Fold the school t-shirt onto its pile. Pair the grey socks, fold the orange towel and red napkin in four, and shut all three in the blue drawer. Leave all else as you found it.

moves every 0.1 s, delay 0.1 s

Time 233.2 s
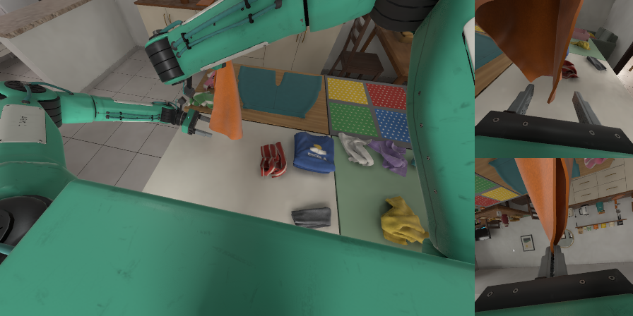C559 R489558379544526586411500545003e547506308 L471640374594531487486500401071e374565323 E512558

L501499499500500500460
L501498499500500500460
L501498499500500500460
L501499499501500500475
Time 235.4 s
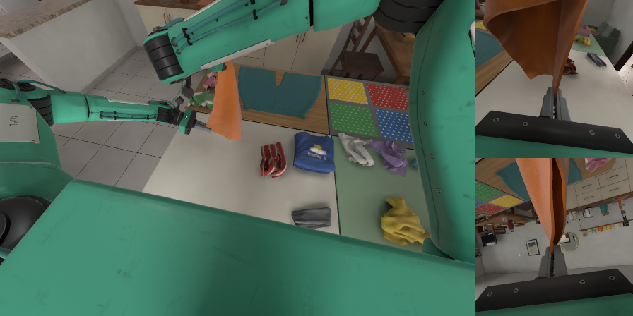C559 R491559376546533583414494550003e551507309 L467639372592537488486501401003e370561319 E512558

R508506484496507510500 L483494492503500508500e488490489
R508507484496507510500 L483493491503500508500e487493487
R508507484496507510500 L484493491502500508500e487494486
R508507484497507511500 L485493491502500508500e488494486
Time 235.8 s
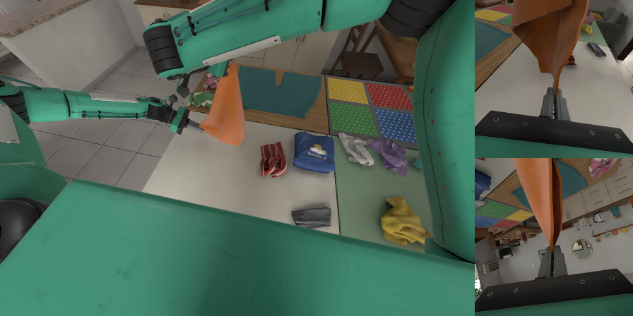C559 R494563369548545575421485559003e556509310 L459637369587548490486503401003e364556313 E512558

R508508485497507511500 L485493491503501508500e489494487
R507508485496507510500e506499500 L485492491503501508500e489494486
R507509485496507510500e504493497 L485491491502500508500e488496485
R505508484496507511500e507498499 L485491491502500508500e489498484
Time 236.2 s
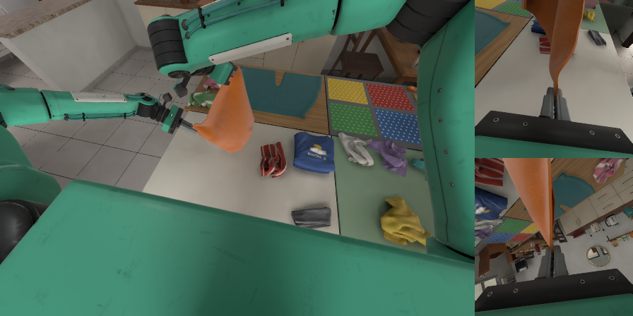C559 R497567363548556567431477568003e560508310 L452634365581559491486505401003e358554305 E512558

R506509484496508510500e510505502 L485491491503500508500
R507510485496508510500e508502501 L486491491503500508500
R506510485496507510500e507496498 L487490491502500508500e491499485
R505509484496507510500e509500500 L487490491502500508500
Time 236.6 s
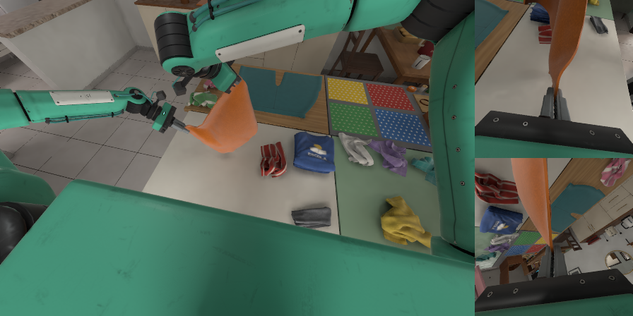C559 R499571357545567559443471577003e564508310 L445630362573568494485507401003e353552298 E512558

R504510484496507511500e512507503 L486491490502500508500
R504511485496507511500 L487490491503500508500
R505511485496507510500 L488490491502500508500
R504511485496507510500 L488489491502500507500
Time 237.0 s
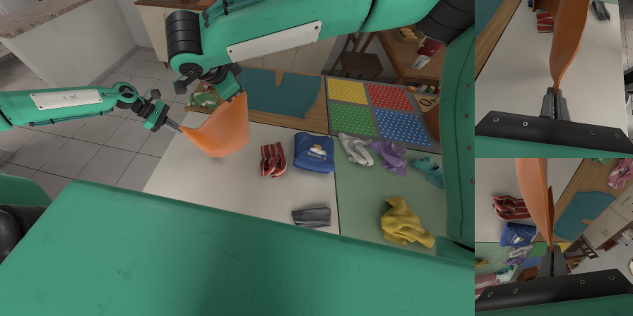C559 R501576351539578550457468584003e570511312 L439626359564577497485508401003e349551291 E512558

R503511485496507510500 L488489490502500507500e493503486
R503512484496507511500 L489489490503500508500e494504487
R503512485496507511500 L489489491503500508500
R503512485496507510500 L489488491502500508500
